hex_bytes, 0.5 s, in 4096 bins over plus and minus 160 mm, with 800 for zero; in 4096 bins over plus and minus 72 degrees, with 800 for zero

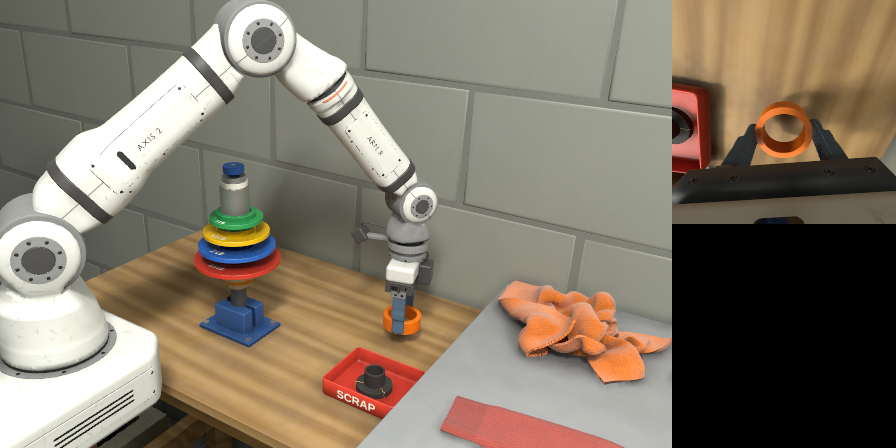R 130 599 1018, -1 100 0, 31 0 95, 65. Camera 643, 1 38 92, 100 -2 0

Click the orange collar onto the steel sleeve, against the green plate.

9FC7942C17FC7F8650807
